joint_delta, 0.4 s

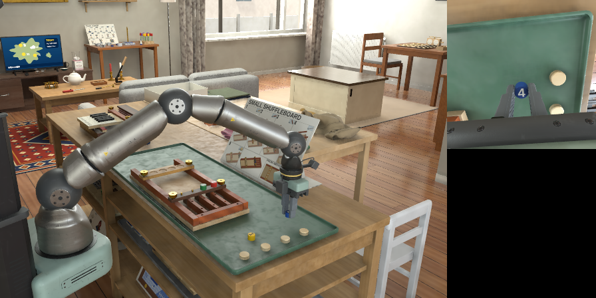R joints 30 53 -16 65 14 64 -28, 561 -404 51, 0 0 -100, -30 -95 0, 21. Torso joints 407. Base. Camera -511 -1002 693, 73 59 -34, 63 -78 0

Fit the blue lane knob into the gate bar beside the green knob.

R433383473617494505526479 B500500500
